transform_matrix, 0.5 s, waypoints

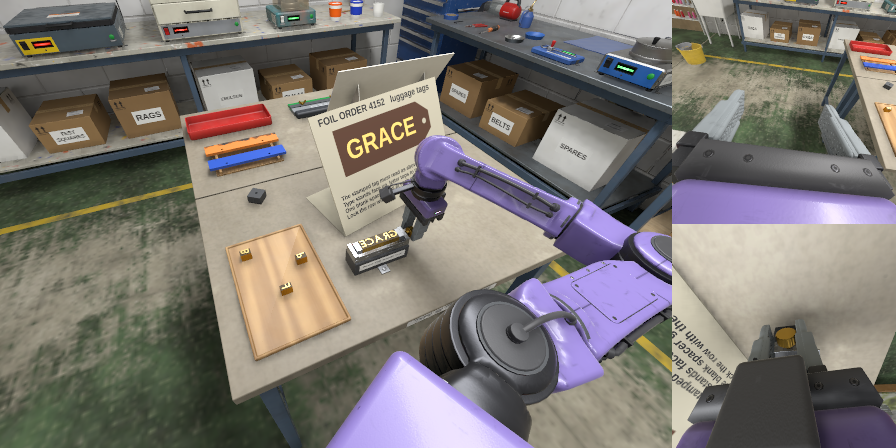R 284 -561 932, 7 -3 -100, -90 43 -8, 30. L 420 333 1236, 89 -29 -34, -35 -93 -12, 94. Base. Head -50 46. Camera 101 -62 1457, 45 -54 -71, -77 -64 0
right matrix: -0.429 -0.900 0.073 0.284 -0.903 0.428 -0.031 -0.561 -0.004 -0.080 -0.997 0.932; gripper: 0.030
left matrix: 0.283 -0.346 0.894 0.420 -0.225 -0.931 -0.289 0.333 0.932 -0.119 -0.341 1.236; gripper: 0.094
base: 0.000 0.000 0.000
head: -0.872 0.794

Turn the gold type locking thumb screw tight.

right matrix: -0.429 -0.900 0.075 0.282 -0.903 0.428 -0.028 -0.559 -0.007 -0.080 -0.997 0.931; gripper: 0.017
left matrix: 0.284 -0.346 0.894 0.422 -0.224 -0.931 -0.289 0.333 0.932 -0.118 -0.342 1.236
base: 0.000 0.000 0.001
